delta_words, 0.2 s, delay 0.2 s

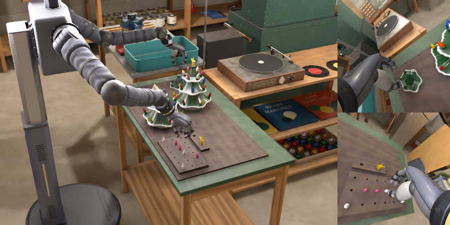R 54 1116 1656, 0 100 0, 100 0 -3, 19, tips 15 30 125, 24 64 126, 6 64 125, -10 40 66, -21 39 59. L 52 1078 2341, 0 100 -1, -92 0 -38, 37, tips 15 -20 124, 24 -72 125, 6 -73 125, -10 -40 66, -21 -38 60. Base. Camera 2037, 0 52 86, 100 1 0

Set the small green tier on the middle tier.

R right 0 open 1t500500500i500500500m500500500r500500499l501500499 L down 43 tipaway 0 close 7t500497500i500502500m500503500r500499500l500500499 B500500500
